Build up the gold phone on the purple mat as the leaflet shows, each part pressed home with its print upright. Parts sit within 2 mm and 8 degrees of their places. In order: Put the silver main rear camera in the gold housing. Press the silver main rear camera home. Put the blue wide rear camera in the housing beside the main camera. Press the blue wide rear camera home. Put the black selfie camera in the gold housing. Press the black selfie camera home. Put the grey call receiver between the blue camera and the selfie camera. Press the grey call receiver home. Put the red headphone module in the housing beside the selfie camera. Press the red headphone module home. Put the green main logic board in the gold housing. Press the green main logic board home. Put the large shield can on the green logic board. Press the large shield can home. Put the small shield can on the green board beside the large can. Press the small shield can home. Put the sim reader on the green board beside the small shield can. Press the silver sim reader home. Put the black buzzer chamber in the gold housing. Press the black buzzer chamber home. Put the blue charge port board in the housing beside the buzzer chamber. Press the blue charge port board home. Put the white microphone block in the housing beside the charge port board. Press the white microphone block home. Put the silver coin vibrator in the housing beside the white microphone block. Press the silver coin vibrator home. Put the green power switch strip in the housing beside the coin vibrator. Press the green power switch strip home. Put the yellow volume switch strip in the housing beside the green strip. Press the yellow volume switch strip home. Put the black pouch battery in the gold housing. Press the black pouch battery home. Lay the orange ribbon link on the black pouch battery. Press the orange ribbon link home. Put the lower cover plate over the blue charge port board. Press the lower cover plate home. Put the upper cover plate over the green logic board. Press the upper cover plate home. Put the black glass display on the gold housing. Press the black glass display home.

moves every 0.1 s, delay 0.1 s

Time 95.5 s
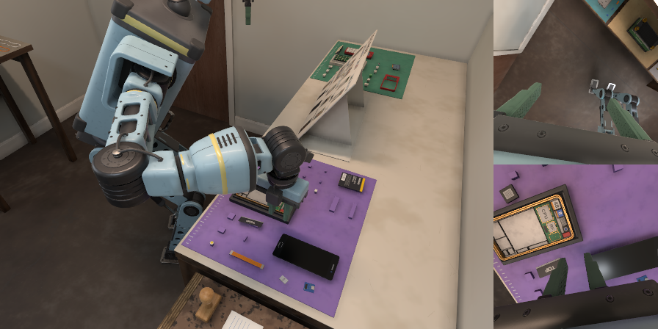C543 R524661376504600505584499445028e446608360 L504624614500600501501501400110e439588650

R503511443499511500500
R503515445499510500500
R502515456499508499500
R502513471499506499500
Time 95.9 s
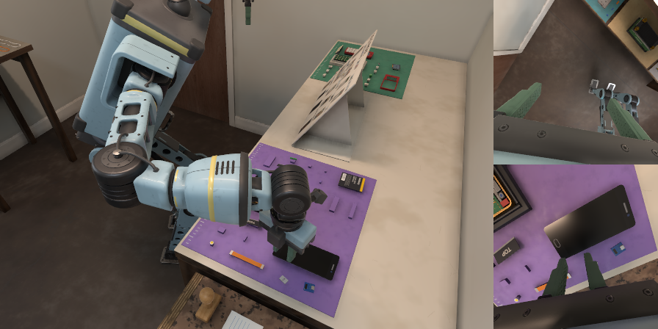C543 R525665351504600504574500432028e446609360 L504624614500600501501501400110e439588650

R501507485
hold
R500501500500500500500
hold
